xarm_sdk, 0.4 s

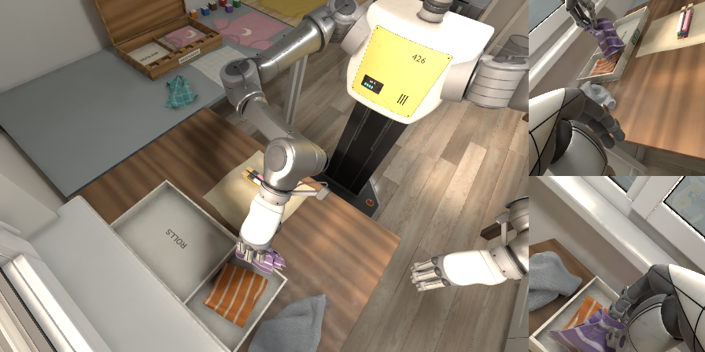R 749 18 182, 0 0 -100, 98 18 0, 0, tips 18 48 131, 26 64 135, 7 62 135, -11 57 132. L 517 361 133, 0 0 -100, -71 70 0, 44, tips 14 -21 134, 25 -81 136, 6 -81 135, -11 -82 132. Base. Camera 921 121 774, -46 -32 -83, -64 77 6
right.set_servo_cartesian([749.4, 17.7, 182.1, 179.7, 0.0, 100.2])
right.set_gripper_position(0)
right.move_thumb(18.4, 48.4, 131.3)
right.move_index(26.3, 63.8, 135.5)
right.move_middle(6.5, 61.7, 135.1)
right.move_ring(-11.1, 56.9, 131.5)
left.set_servo_cartesian([516.9, 361.4, 133.2, -179.9, -0.1, -134.8])
left.set_gripper_position(362)
left.move_thumb(13.6, -20.7, 134.5)
left.move_index(25.0, -80.9, 135.5)
left.move_middle(6.5, -81.2, 135.3)
left.move_ring(-11.5, -81.7, 131.5)
base.move(0.0, 0.0, 0.0)

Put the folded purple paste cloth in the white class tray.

right.set_servo_cartesian([749.5, 17.0, 172.0, 179.7, 0.0, 100.2])
right.move_thumb(19.4, 67.3, 122.3)
right.move_index(22.4, 48.3, 129.3)
right.move_middle(5.6, 54.2, 132.0)
right.move_ring(-11.1, 56.7, 131.4)
left.set_servo_cartesian([517.0, 361.6, 133.1, -179.9, -0.1, -134.8])
left.set_gripper_position(364)
left.move_thumb(13.3, -20.6, 134.5)
left.move_index(25.2, -80.9, 135.5)
left.move_middle(6.4, -81.1, 135.2)
left.move_ring(-11.4, -81.3, 131.5)
